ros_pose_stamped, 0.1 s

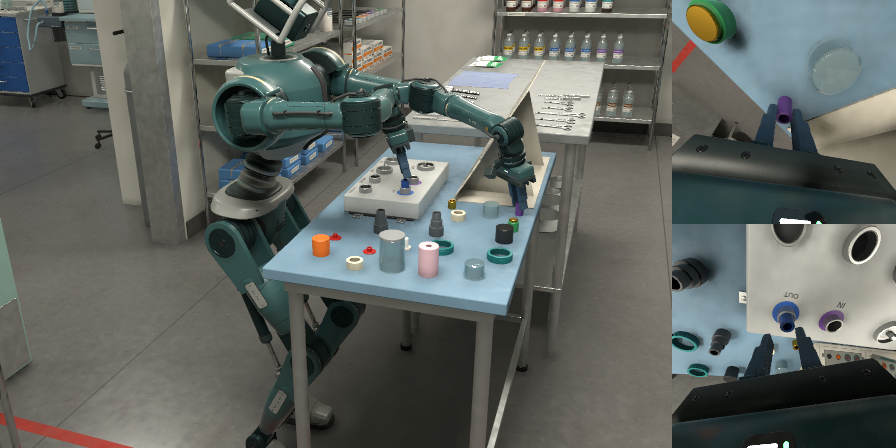R 360 52 119, 23 12 -97, -45 89 0, 32. L 653 129 34, 18 18 -97, -71 71 0, 21. Base. Camera 888 -1694 728, -36 85 -38, 93 38 -3
right_pose: {position: {x: 0.3599, y: 0.0524, z: 0.1185}, orientation: {x: -0.229, y: 0.965, z: 0.031, w: 0.124}}
right_gripper: {position: 0.0321}
left_pose: {position: {x: 0.6525, y: 0.1290, z: 0.0341}, orientation: {x: -0.380, y: 0.916, z: 0.051, w: 0.118}}
left_gripper: {position: 0.0207}
base: {forward: 0.0000, left: 0.0000, turn_left: 0.000}

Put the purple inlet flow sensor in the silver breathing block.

right_pose: {position: {x: 0.3648, y: 0.0384, z: 0.1384}, orientation: {x: -0.060, y: 0.990, z: 0.007, w: 0.130}}
right_gripper: {position: 0.0521}
left_pose: {position: {x: 0.6525, y: 0.1291, z: 0.0343}, orientation: {x: -0.380, y: 0.916, z: 0.050, w: 0.119}}
left_gripper: {position: 0.0158}
base: {forward: -0.0001, left: 0.0001, turn_left: 0.000}
